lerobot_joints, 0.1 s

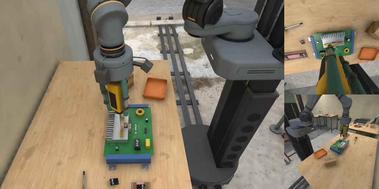R joints -18 -22 30 106 -12 51 -10, 483 280 178, -1 1 -100, 57 -82 -2, 51. Torso joints 810. Base. Camera 418 735 657, -1 -73 -69, -100 2 0
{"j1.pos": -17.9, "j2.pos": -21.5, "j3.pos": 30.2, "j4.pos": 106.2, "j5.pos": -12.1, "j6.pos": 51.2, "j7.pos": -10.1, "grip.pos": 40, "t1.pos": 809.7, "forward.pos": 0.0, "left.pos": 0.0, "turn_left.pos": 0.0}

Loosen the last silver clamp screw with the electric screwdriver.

{"j1.pos": -18.0, "j2.pos": -21.4, "j3.pos": 31.1, "j4.pos": 106.1, "j5.pos": -12.3, "j6.pos": 50.8, "j7.pos": -9.8, "grip.pos": 33, "t1.pos": 809.2, "forward.pos": 0.0, "left.pos": 0.0, "turn_left.pos": 0.0}
